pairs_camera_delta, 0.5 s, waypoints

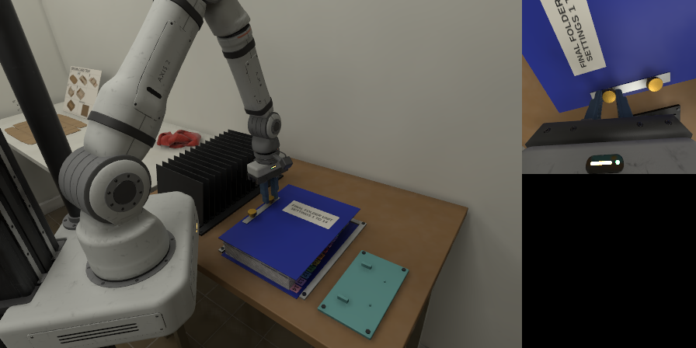R 27 66 961, 8 87 48, -77 36 -52, 23. Base. Camera 609, -8 -87 -49

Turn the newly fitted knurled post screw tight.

position x=+0 y=-1 z=+0 rotation rx=+5.0 ry=+54.5 rz=+30.3 grip=-23 | base forward=+0 left=+0 turn_left=+0.0
